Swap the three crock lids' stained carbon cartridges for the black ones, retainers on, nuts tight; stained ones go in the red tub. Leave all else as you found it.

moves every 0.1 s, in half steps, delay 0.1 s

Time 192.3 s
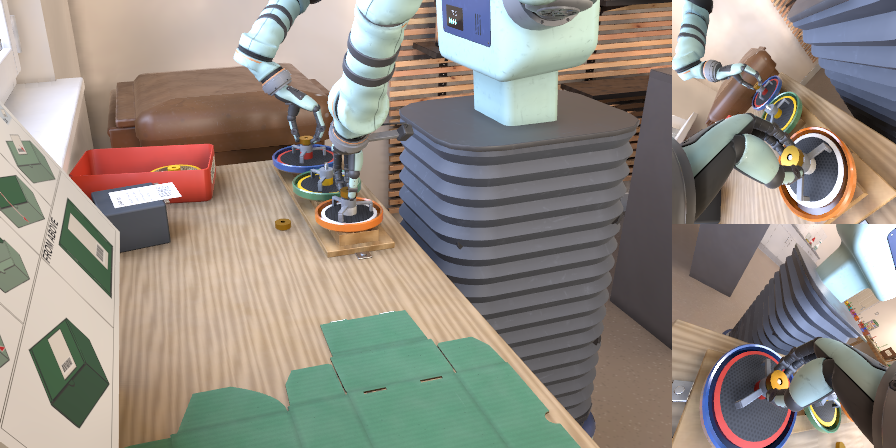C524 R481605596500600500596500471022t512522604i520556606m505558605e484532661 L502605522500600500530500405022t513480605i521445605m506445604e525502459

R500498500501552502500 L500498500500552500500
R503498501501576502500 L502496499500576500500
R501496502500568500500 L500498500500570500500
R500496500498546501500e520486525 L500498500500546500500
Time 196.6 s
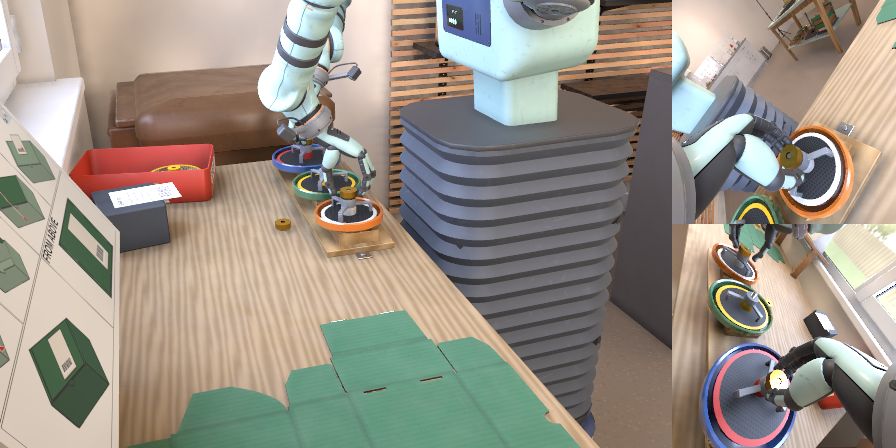C524 R481605596500600500446501416022t512522605i521556605m505557605e505532683 L502605522500600500400500498034t512484604i520438605m505438605e508503492

hold
Lt501499500
hold
L503498497
hold
Rt506522492i497487496
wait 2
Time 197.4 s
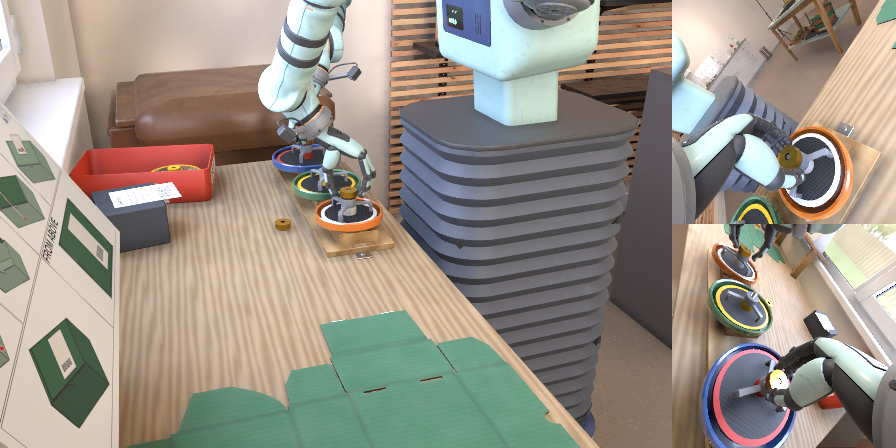C524 R481605596500600500446501416022t513522605i521556605m505557605e505532683 L502605521500600500400500498033t513483604i520438605m505438605e508503491

L504498499500474500500t500502500i500498500m500498500
L504498499500446500500
L501496497500424500500
L501496497500408500500
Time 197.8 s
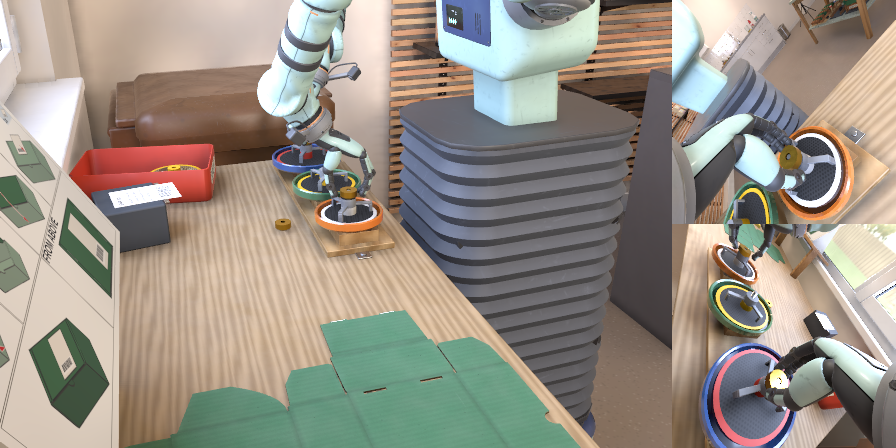C524 R481605596500600500446500416022t514522604i520556606m505557605e505532683 L502605522500600500405500470036t513485604i520436605m505436605e509504486

L504498499500400500500e533494428
L504498500500400500500
L502498499500400500500
L502498499501398502500
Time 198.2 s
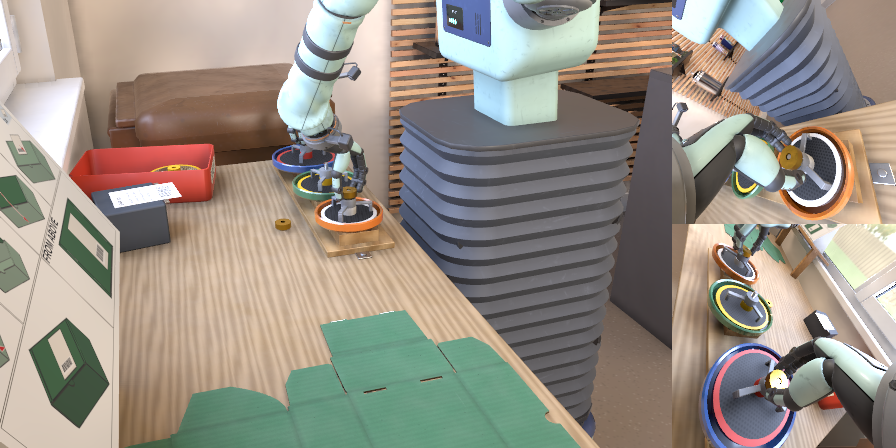C524 R481605596500600501446501416022t514522604i520556606m505557605e505532683 L502605521500600500443500418037t513485604i520436605m505436605e516503471

L502496499501400502500
L502496499502400499500
L502498499503400501500
L502498499501400502500
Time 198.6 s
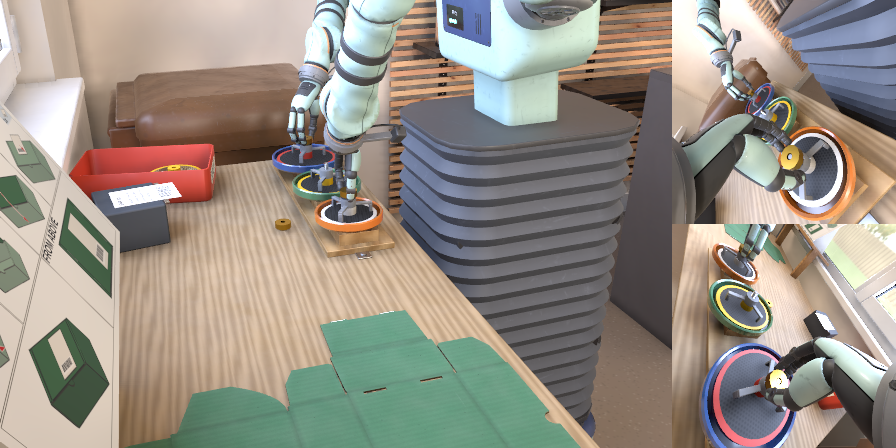C524 R481605596500600501446501416022t514522604i520556606m505557605e505532683 L502605521500600500528500404037t513485604i520436605m505436605e524502460

L502496499500400500500
L503498501500400500500e506552483
L504498500498400501500
L503498501498402501500t500497500i500503500m500503500e481566513
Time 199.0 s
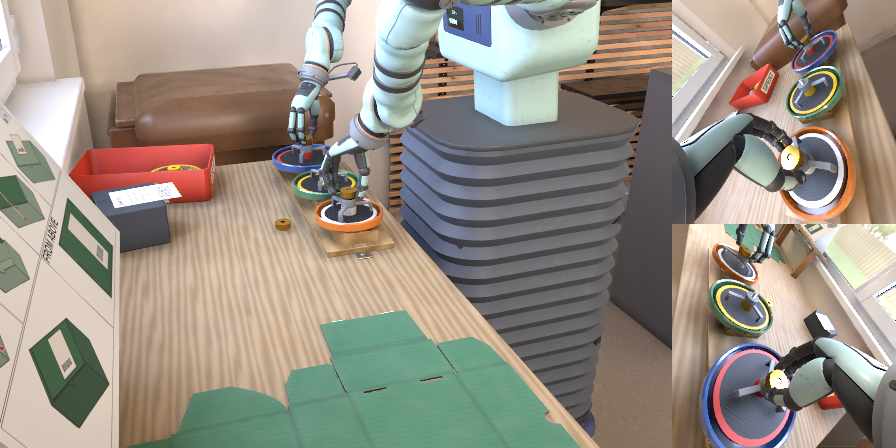C524 R481605596500600501446501416022t514522604i520556606m505557605e505532683 L502605521501600501582500443037t513485604i520436605m505436605e528510454

Rt503522493 L503498501499412503500t500495500i500505500m500505500
L503498503499428503500i500505500e471550532
R502498499 L501498504501450502500t500496500i500506500m500505500
L501496502501472502500t500496500i500505500m500505500
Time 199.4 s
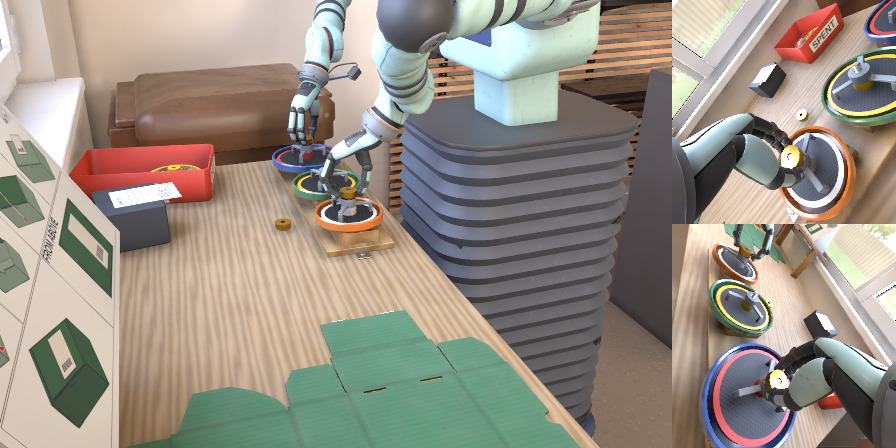C524 R481605596500600501446501416022t513522605i520556606m505557605e505532683 L503605521500600500599499511028t513481604i520440605m505440605e523523458

L501496502498488501500t500501500i500506500m500505500
Li500501500m500505500
Lt501496499i500503499m500501499
L503498501t502486497i499506498m500504498
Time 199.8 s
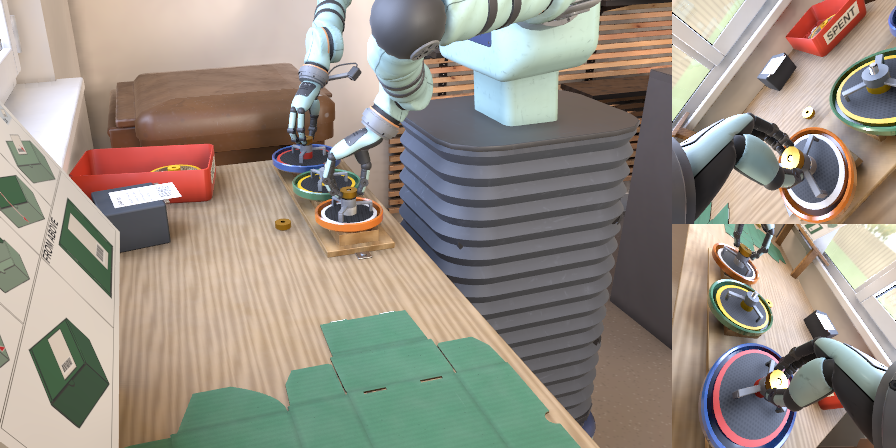C524 R481605596500600501446501416022t513522605i520556605m505557605e505532683 L502605521500600500598500520025t512482604i520444605m505445605e521525461

Lt503478494i499509497m500507496
Lt503477493i499510497m499509496
L503498501500502500500i499511497
L501498502500518500500
L500496500500536500500i498511497m500509497
L502496499500542500500e518474478
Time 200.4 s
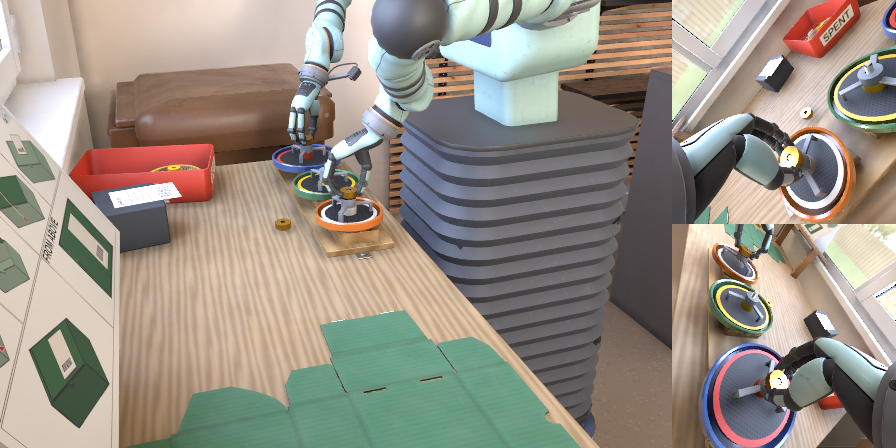C524 R481605596500600501446501416022t513522605i520556605m505557605e505532683 L503605521500600500599500517022t511480604i521445605m505445604e522525460

L503498501503544501500
L501498502502544499500e515470484
L503498501500540500500
L503496501500524500500t499479494i498512496m500507497
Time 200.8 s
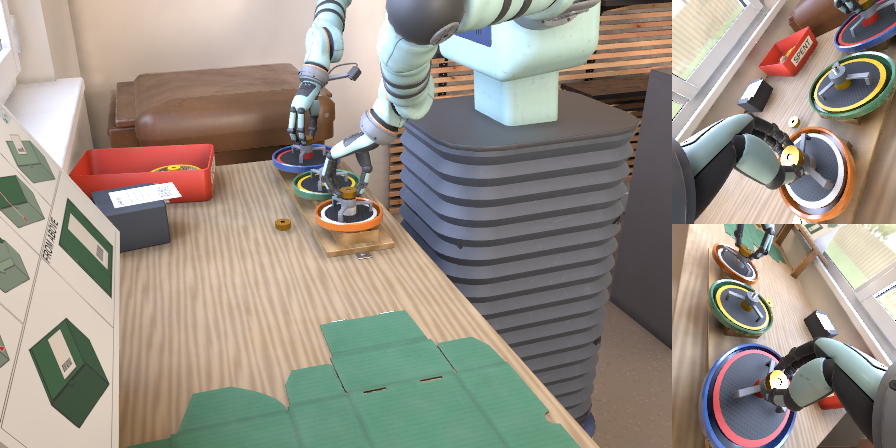C524 R481605596500600501446501416022t513522605i520556605m505557605e505532683 L502605521500600500598500481022t515479604i520444606m505446605e526519455

L503496501500508500500
hold
Lt497479493
Rt502517495i498491497m500493497 Lt497484496i499509498m501505498
Rt501506499i499497499m500497499 Lt499495499i500503499m500502499
Rt500499500i500501500m500501500 Lt500501500i500499500m500499500
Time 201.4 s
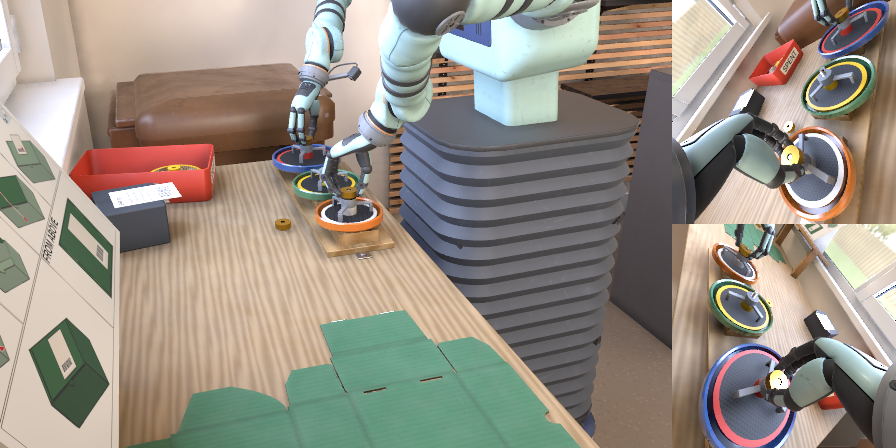C524 R481605596500600501446501416022t513521605i520556605m505557605e505532683 L503605521500600500596500471022t515479604i520444606m504446605e527517454

Rt500499500i500501500m500501500 Lt500501500i500499500m500499500
Rt500499500i500502500m500502500 Lt500502500i500498500m500498500
Rt500498500i500502500m500502500 Lt500502500i500498500m500498500
Rt500495500i500506500m500505500 Lt499504500i500495500m500494500
Ri500505500m500504500 Lt498503500m500494500
Rt500498500i500503500m500502500 Lt498502500m501495500
L502498499t498500500
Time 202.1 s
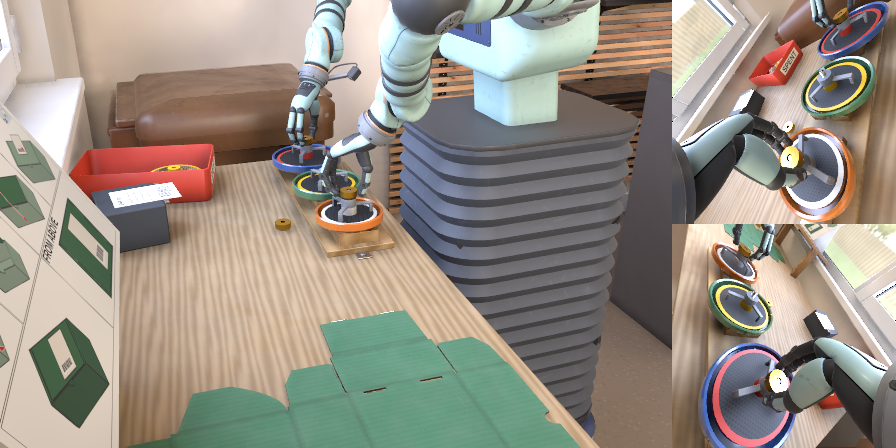C524 R481605596500600501446501416034t513516605i520562606m505562605e505532683 L502605521500600500596500471033t515484604i520438606m504439605e527517454

hold
R502496499
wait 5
R501498497
hold
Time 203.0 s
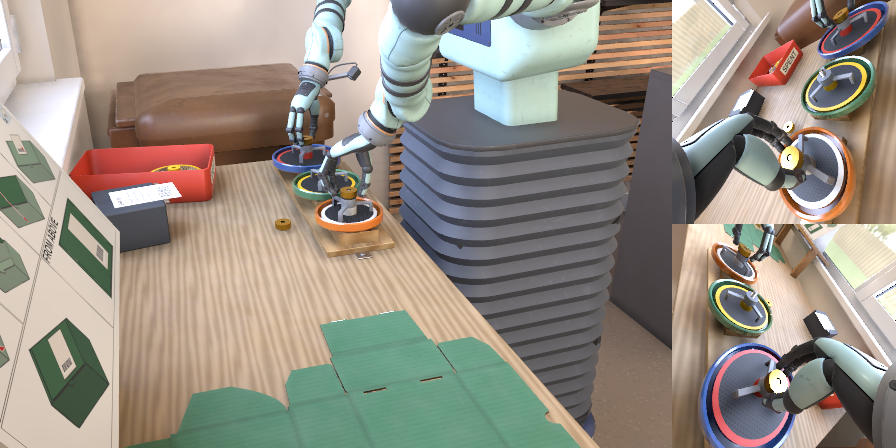C524 R481605596500600501446501416034t513516605i520563606m505563605e505532683 L502605521500600500596500471035t513484604i520437606m505437605e527517454

hold
hold
R504498500500474500500t500499500i500501500m500502500 L502496499500498500500t499504500i500496500m500496501
R504498500500446500500 L502492499500494500500t499502500i500498500m500498501
R502496499500434500500 L502478499500498500500t500503500i500497500m500497500
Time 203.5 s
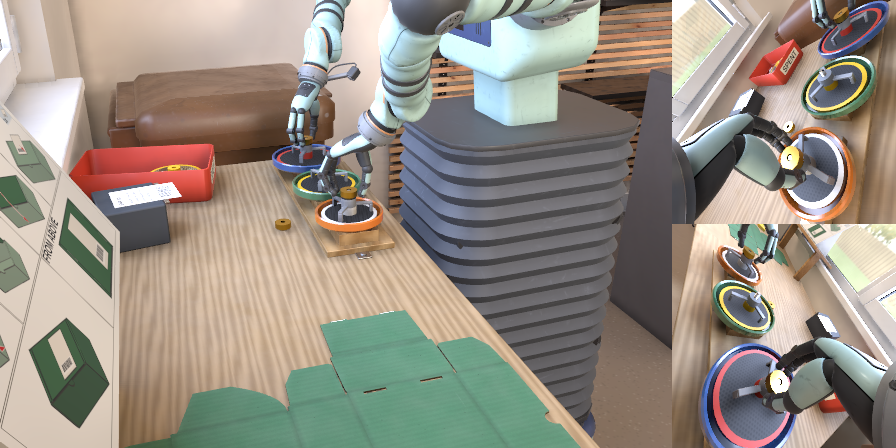C524 R481605596500600501453501412035t513516605i520563606m505563605e504531682 L502605521500600500596500471036t513485605i520437606m505437605e527517454

R500496500499430498500 L500466500500506500500e504466499
R500496500499426498500 L496460501500512500500t500501500e504452500
R499496498500422500500 L491460503500518500500e506448500
R503496497500420500500 L469472509500522500500e496454512
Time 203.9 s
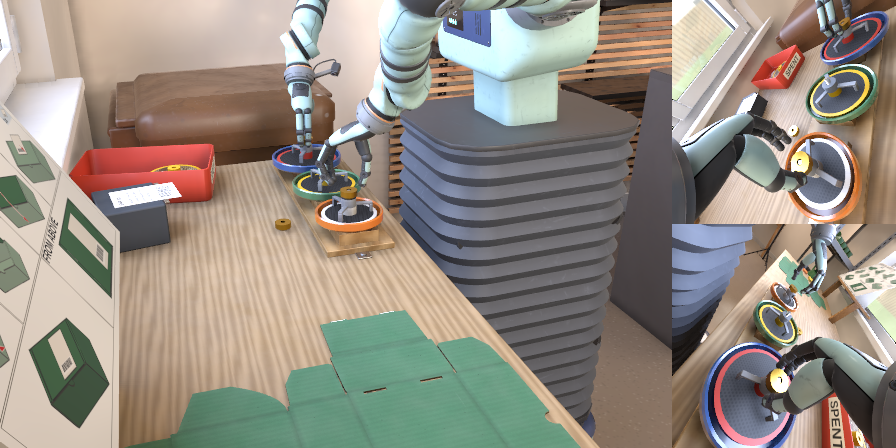C524 R481605596500600501504501400037t513515605i520564606m505564605e497523678 L502598521500600500595500468041t513487605i520434606m505434605e528510454

R504496499499422498500t500504500i500497500m500498500 L446488516500522500500
R501494497497424499500t500506500i500494500m500495500 L425506522500522500500
R501496497500428500500t500506500m500495500e466516459 L414526526500522500500
R502498499500448500500t500506500i500494500m500495500 L417544524501522502500
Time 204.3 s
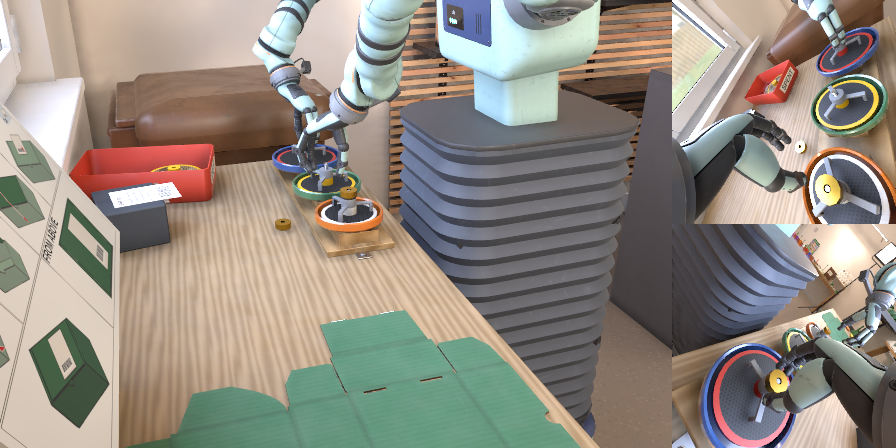C524 R481605596500600500560500420032t513518605i520561606m505563605e491527671 L490596525500600500588499453041t513488605i520434606m505434605e524503459

R502498499500470500500t500506500i500494500m500495500 L431556521503522501500
R504496499502486499500t500500499i500498500m500495500 L454560515501522502500
Rm500495500 L475558507501522502500
Rt500509497i499493498m500497498 L488546502501516502500
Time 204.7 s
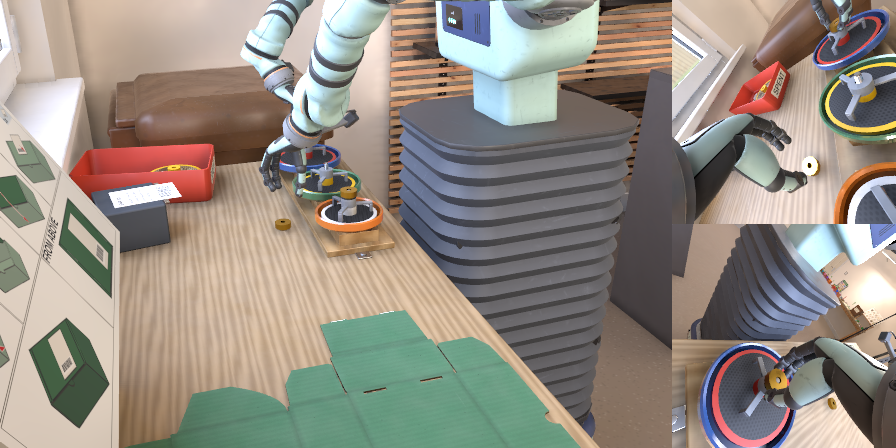C524 R481605596500600500580500440025t513521605i521559606m505557606e487529667 L475608530500600500578500438041t513488605i520434606m505434605e516511469

Rt501518495i499489497m500494497 L498530501501508502500
Rt501519495 L503514501
Rt501517496m500494498 L502502499500500500500
L504498499
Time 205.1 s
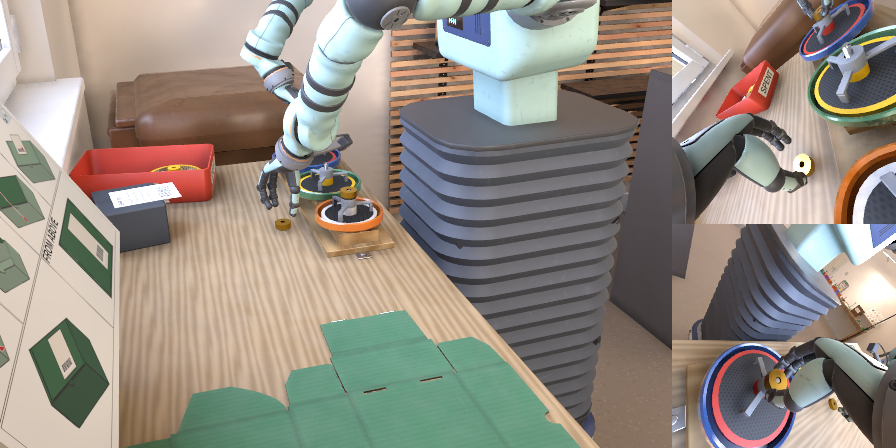C524 R481605596501600500580500440022t513522604i521557606m505556605e487529666 L473616530500600500573500432041t513488605i520434606m505434605e514518471

hold
Ri498490497
R504496500500516500500
R504496500500534500500
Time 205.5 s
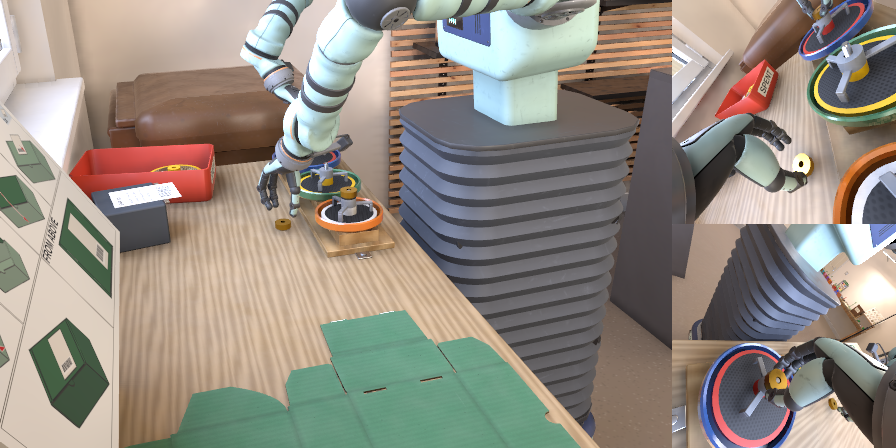C524 R481605596501600500580500439022t513522604i521557606m505556605e487529666 L473616530500600500573500432041t513488605i520434606m505434605e514518471

R502496499501542502500
R502498499501542502500t504517495m500493497 L502496499
R502496499498542501500t506519495i497490498m499492497
R502496499498542501500t508521494i497489497m499490496
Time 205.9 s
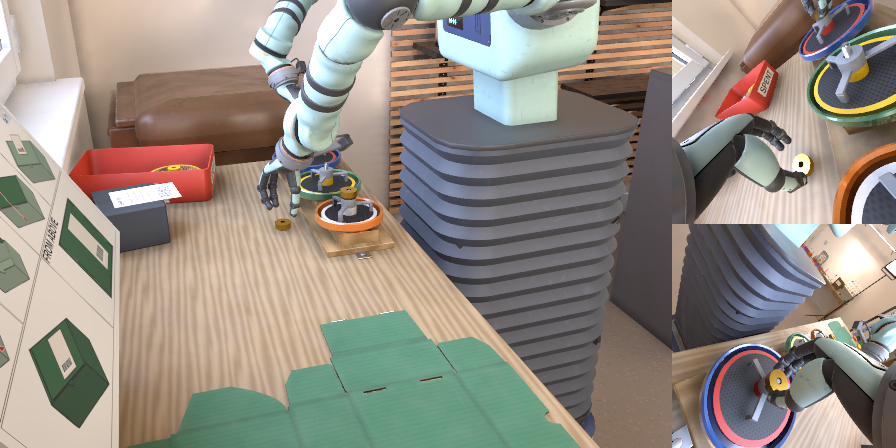C524 R481605596500600501559501419022t509522604i521557605m506557605e491527671 L473616530500600500573500432041t513488605i520434606m505434605e514518471

R501496497500528500500t509523493i497487497m499489496
Ri498487496
Rm500491496
hold
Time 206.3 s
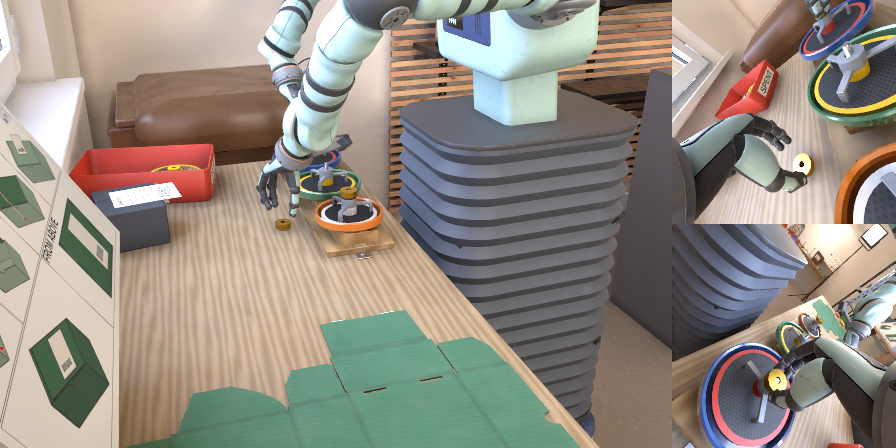C524 R481605596500600500541500409021t509523604i521557606m505555605e493526674 L473616530500600500573500432041t513488605i520434606m505434605e514518471

Rt508518494i498489497m500493497
Rt503507498i499496499m500498499
Rt500499500i500501500m500501500
Rt500499500i500502500m500501500
Rt500499500i500502500m500502500
Rt501498500i500502500m500502500
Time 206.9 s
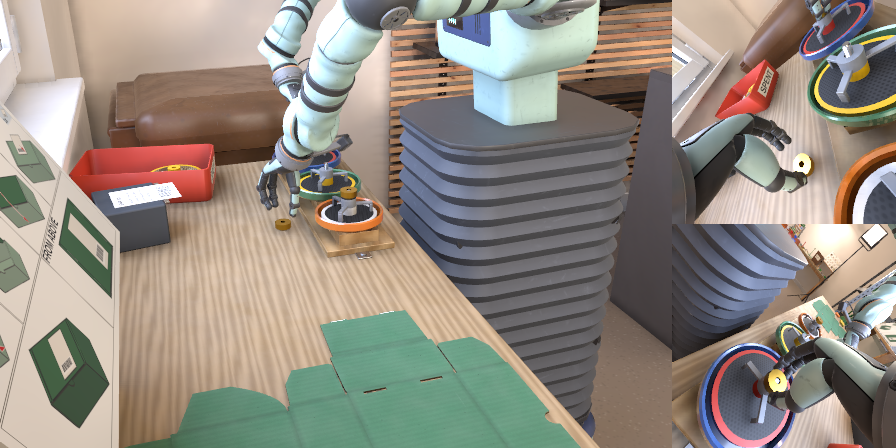C524 R481605596500600500541500409024t508521604i522558606m505557605e493525674 L473616530500600500573500432041t513488605i520434606m505434605e514518471

Rt501495500i499505500m500505500
Rt503495500m500505500
Rt503497500i499503499m500503500
Rt503499500
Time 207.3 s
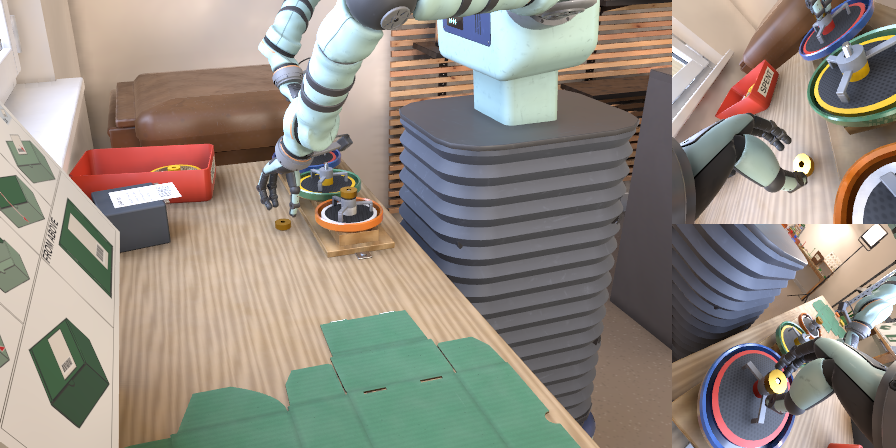C524 R481605596500600500541500409033t510516604i521563606m505562605e493525674 L473616530500600500573500432041t513488605i520434606m505434605e514518471

Ri500499500
Rt501501500
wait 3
R502496499t501495500i499505499m500504500 L503506497
R502492499 L503516497
R502480499i500504500 L501524497
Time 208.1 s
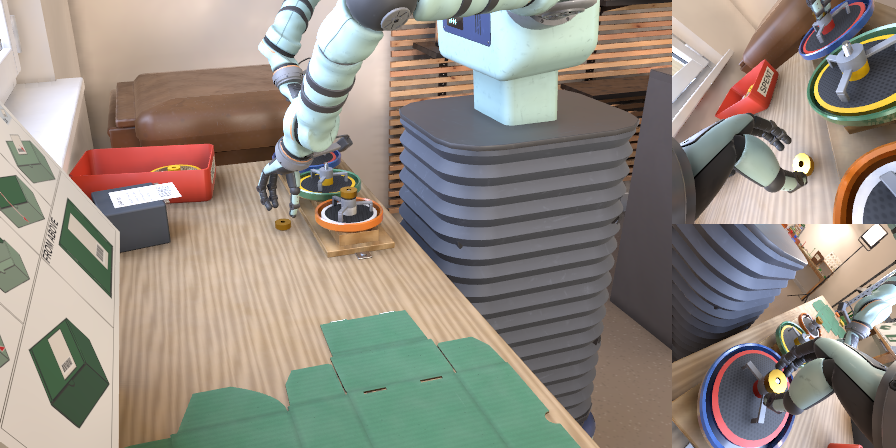C524 R481604596500600500541500409034t512516604i520563605m505563605e493525674 L473617530500600500573500432041t513488605i520434606m505434605e514519471

R502466499e501478504 L501526497t500497500i500504500m500503500
R501452502e505468507 L504520499t500495500i500506500m500505500
R498442507e510468509 L504512499t500495500i500506500
R486436525e519460516 L504504499t500495500i500506500m500505500
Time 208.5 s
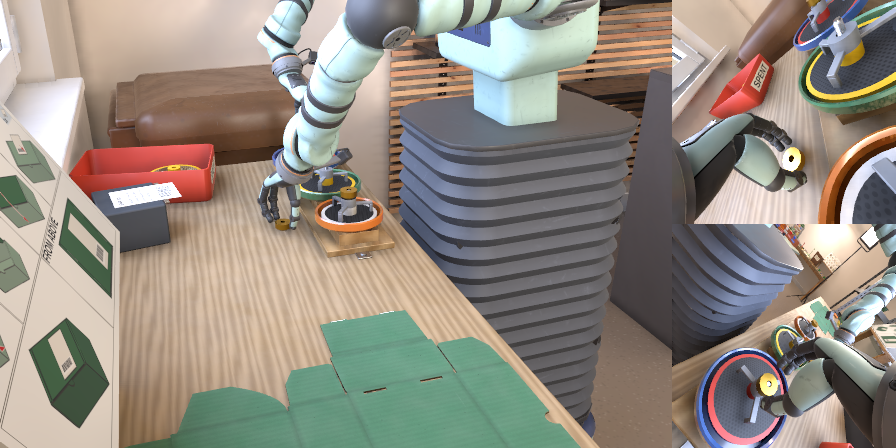C524 R481599596500600500541500409042t513512604i520567605m505566605e494521675 L473622530500600500573500432039t513487605i520435606m505435605e515524471

R471434543 Lt500496500i500506500m500505500
R463440556 L502498499t500496500i500507500m500505500
R458450565 Lt500496500i499507500m500505500
R454460566 Lt500501500i499501499m500505500
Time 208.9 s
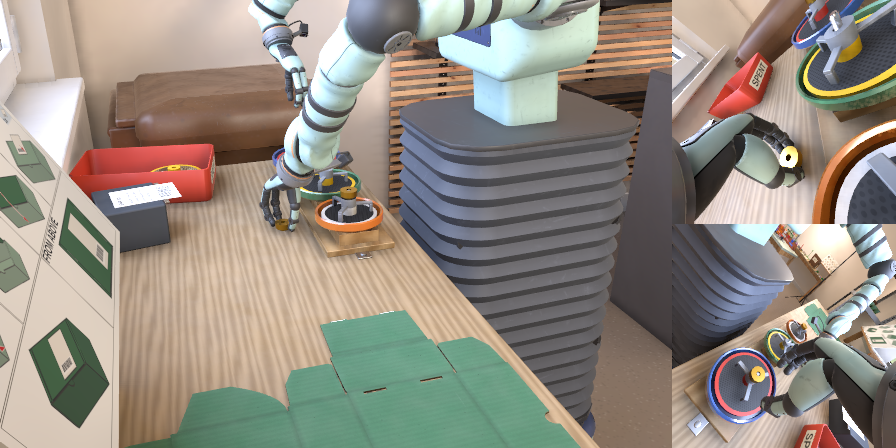C524 R475584605500600500541500409042t513512604i520567605m505566605e500512680 L473623530500600500573500432026t513481605i521443606m505442605e515525471

R455470564 Lm500502500
R463480554 Lt501490498i499507498m500502499
R471490543 L501496497t501481496i499511498m500505498
R483500530 L501484497500496500500t501481495
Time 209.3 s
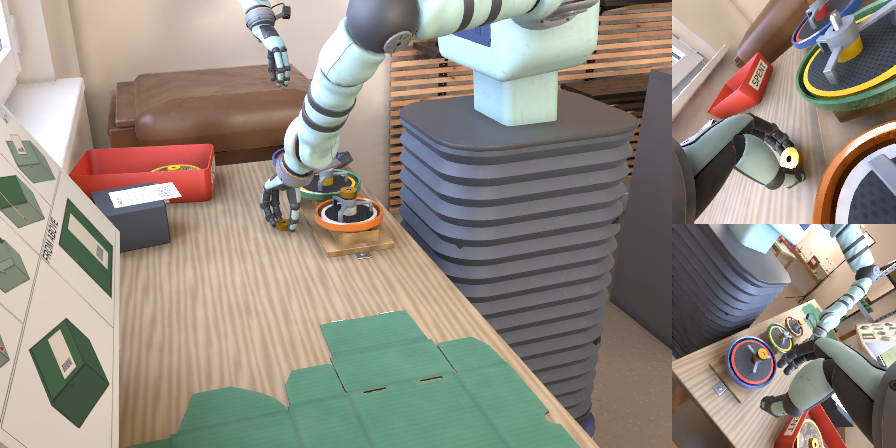C524 R465578619500600500541500409042t513512604i520567605m505566605e505508682 L473623530500600500573500432025t513483605i520444605m505445605e515525471

R491504516 L502472499500490500500e498478501
R498502507 L504460500500480500500i498511497m500506498e499472498
R501500502 L504450500500470500500m500507497e502468495
L509442507500466500500t502483496e501466497
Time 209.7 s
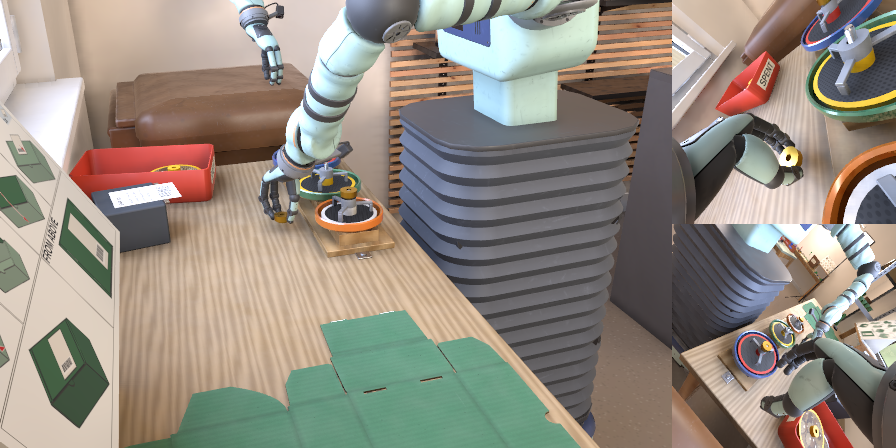C524 R461579624500600500541500409042t513512604i520567605m505566605e505509683 L473618530500600500579500438023t512480604i521445606m505444605e515521470

L516438520500466500500t502481495i498513496m499508497e498466505
L525440533500466500500t502479493m499509496e493472515
L536442544500466500500t503477493i498514495e487474528
L542448555500466500500e480480539
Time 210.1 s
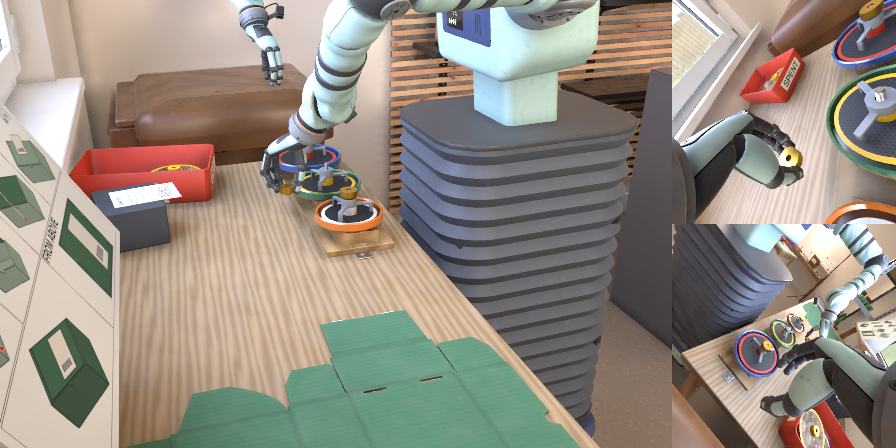C524 R461579624500600500541500409042t513512604i520567605m505566605e505509683 L476606534500600500592500462022t512480604i521446606m505445605e515514471

L544456560500466500500e474486557
L546466560498466501500e472490568
L544474556498466501500e474494574
R504496499 L540484549500466500500e479498574
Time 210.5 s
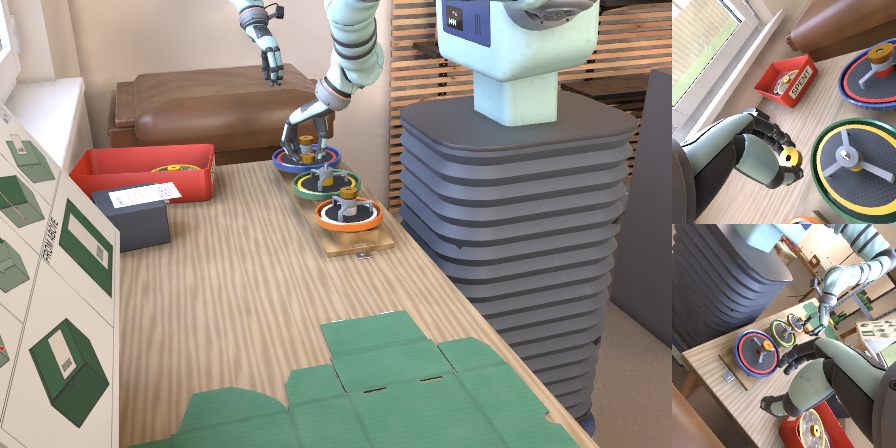C524 R461579624500600500541500409042t513512604i520567605m505566605e505509683 L485596547500600500599500487022t512480605i521446606m504445605e510510482

L532496541500466500500e483504575
L521508528500466500500e488510564
L514518514500468500500e492514552
L508520505500478500500e495516532
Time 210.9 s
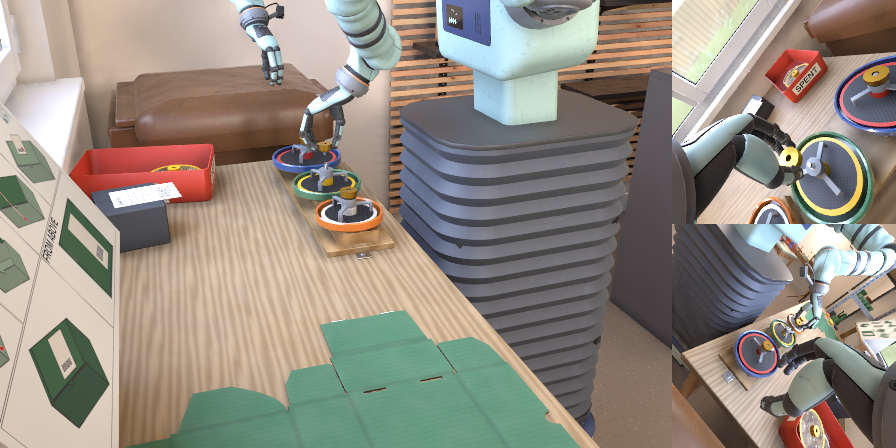C524 R462579624500600500541500409042t513512604i520567605m505566605e505509682 L492596556500600500599500514022t512480605i521447606m504445605e506511498

L503514501501490502500
L501506497501496502500
hold
hold
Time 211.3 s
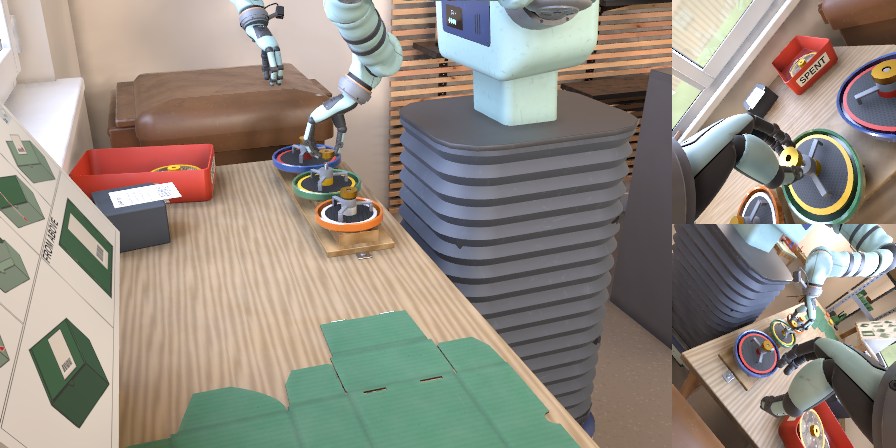C524 R461579624500600500541500409042t513512604i520567605m505566605e505509682 L493599557500600500597500525022t512480605i521447606m504445605e505513503

hold
L500498500
L499502498
L499504496
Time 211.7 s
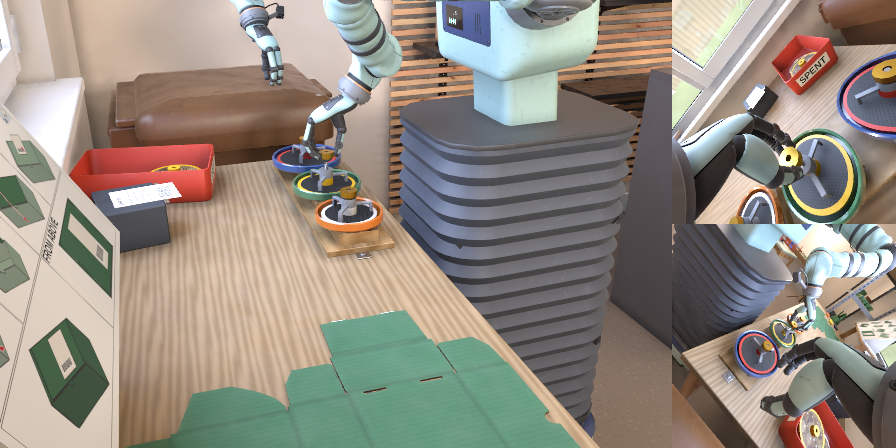C524 R462579624500600500541500409042t513512604i520567605m505566605e505509683 L492600557500600500597500525022t512480605i521447606m504445605e505513503

L501506497
L502508499e500520494
L502508499
L504508499
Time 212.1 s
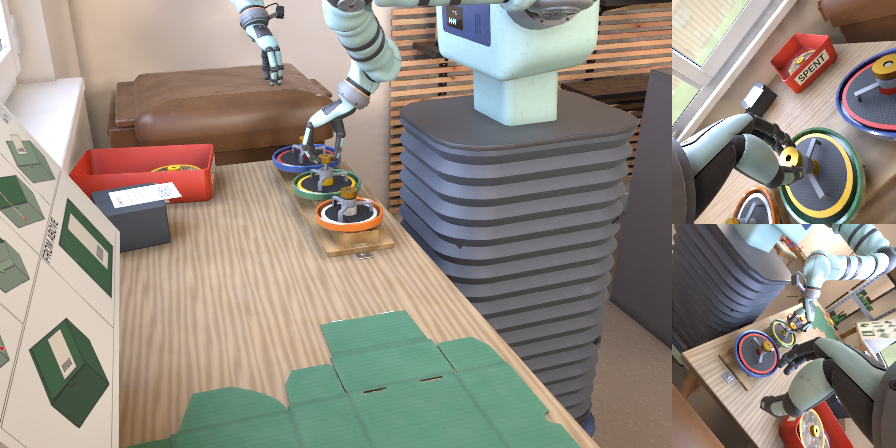C524 R462579624500600500541500409042t513512604i520567605m505566605e505509683 L492602557500600500597500525022t512480605i521447606m504445605e505516502

hold
hold
L502502499e501518491
L504506499500504500500e502530482
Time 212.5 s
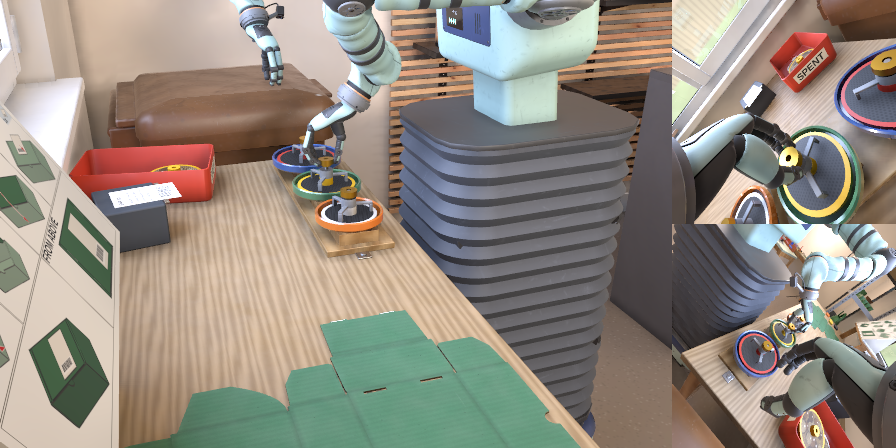C524 R461579624500600500541500409042t513512604i520567605m505566605e505509683 L492603557500600500597500524022t512480605i521447606m504445605e505518502

L504502499500522500500e505530466
L504500499500544500500
L504500499502570499500
L504500499500588500500e514482435
